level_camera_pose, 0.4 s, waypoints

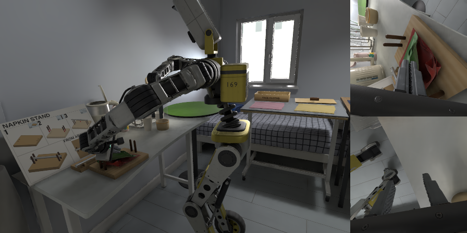R -121 306 1106, 0 100 0, -78 0 62, 50. L -286 384 846, 19 56 81, -13 83 -54, 3. Base. Camera 1240, -2 28 96, 100 7 0
R470577526500600500422500562050 L428596461519556581487583446003 B500500500

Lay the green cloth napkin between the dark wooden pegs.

R470577527499600499422500562050 L428593461519556580487583445000
